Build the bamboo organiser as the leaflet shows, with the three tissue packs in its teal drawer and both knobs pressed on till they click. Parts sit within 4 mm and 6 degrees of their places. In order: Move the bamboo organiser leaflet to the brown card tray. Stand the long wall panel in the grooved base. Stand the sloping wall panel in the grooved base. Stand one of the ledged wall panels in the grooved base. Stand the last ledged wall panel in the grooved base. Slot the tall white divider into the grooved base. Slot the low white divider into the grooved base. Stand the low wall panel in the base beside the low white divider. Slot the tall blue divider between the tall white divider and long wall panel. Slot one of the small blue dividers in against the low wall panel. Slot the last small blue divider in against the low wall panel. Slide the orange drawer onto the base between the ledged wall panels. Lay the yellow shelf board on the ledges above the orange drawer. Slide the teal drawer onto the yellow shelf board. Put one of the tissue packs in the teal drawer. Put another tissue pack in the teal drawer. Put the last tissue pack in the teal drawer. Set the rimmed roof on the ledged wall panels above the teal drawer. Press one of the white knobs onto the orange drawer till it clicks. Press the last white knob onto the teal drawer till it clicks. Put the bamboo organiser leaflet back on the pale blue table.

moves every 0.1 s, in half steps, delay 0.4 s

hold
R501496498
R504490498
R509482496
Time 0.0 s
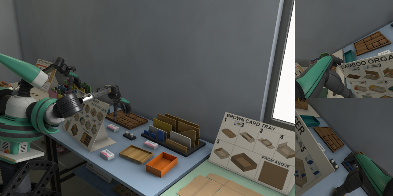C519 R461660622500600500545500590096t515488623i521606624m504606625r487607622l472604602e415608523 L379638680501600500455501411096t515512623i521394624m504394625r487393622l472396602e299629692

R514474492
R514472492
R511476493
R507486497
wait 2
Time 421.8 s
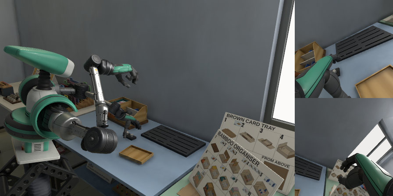C519 R482588546543586526573450546018t515530624i524563625m507563625r490541566l479539559e459620465 L482689614517598488441501419096t515526615i521381616m504380617r488379613l471383592e394635659

L512522455498498497500
L507516477
L503512493
hold
hold
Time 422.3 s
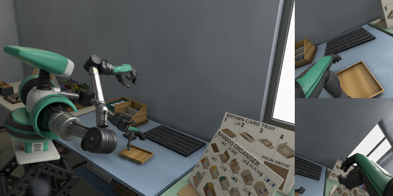C519 R482588546543586526573450545018t515530624i524563625m507563625r490541566l479539559e459620465 L489695591520597486443500418096t515526615i521381616m504380617r488379613l471383592e406641641

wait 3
L496510498
L495522496
L494538494502502499500
L496542493501502497500
L497536495
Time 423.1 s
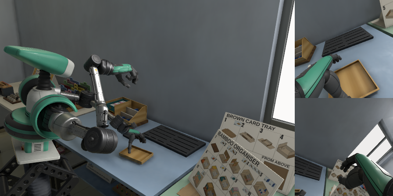C519 R482588546543586526573450546018t515530624i524563625m507563625r490541566l479539559e460620465 L490697589521597485444500417096t515526615i521381616m504380617r488379613l471383592e407642638

L499522498
L498510501
hold
hold
hold
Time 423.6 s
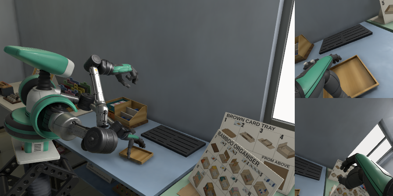C519 R482588546543586526573450546018t515530624i524563625m507563625r490541566l479539559e460620465 L489706588522596486443501418096t515526615i521381616m504380617r488379613l471383592e406646637

Lt500496502i500505503m500505503r500506504l500505505
Lt500495503
Li500505503m500505503r500506504l500505504
Li500504503m500504503r500506503l500505503
Lt500498501m500504503r500506503l500505503
Lt500502499i500504503m500504503r500506503l500505504
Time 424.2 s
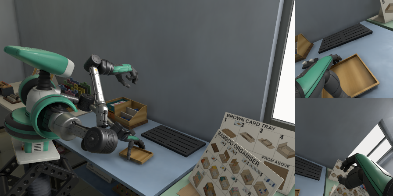C519 R482588546543586526573450546018t515530624i524563625m507563625r490541566l479539559e460620465 L488707588522596486443501418096t515524616i521383617m504382618r488382615l471386595e406647637

L500500500t500504498i500506504m500505503r500505503l500500501
Lt500503498i500502501m500505503r500499500
Lm500506502
Li500499499m500506500
Lm500501500
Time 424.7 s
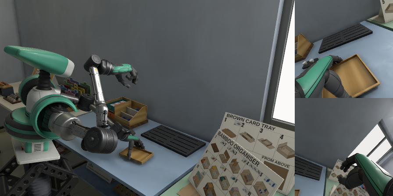C519 R482588546543586526573450546018t515530624i524563625m507563625r490541566l479539559e460620465 L489707588522596486443501418096t515523618i521388621m504389623r488391620l471392600e406647637

Lt499493503i500507503r500502501l500503502
Lt499488505i500510504m500503501r500503501
Lt500484506i500512504m500506501r500504501l500503502
Lt500486505r500503501
Lt499488503m500507501
Lt497489503l500502501
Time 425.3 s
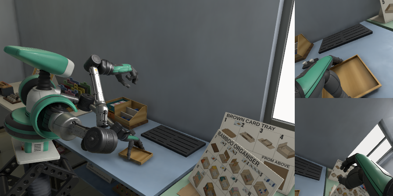C519 R482588546543586526573450546018t515530624i524563625m507563625r490541566l479539559e460620465 L489707588522596486443501418096t516525616i521391623m504393625r488389620l472393600e406647637

hold
hold
Lt496489503r500502501l501500500
hold
hold
L501500502t496490502i500513504r500503501l499502501
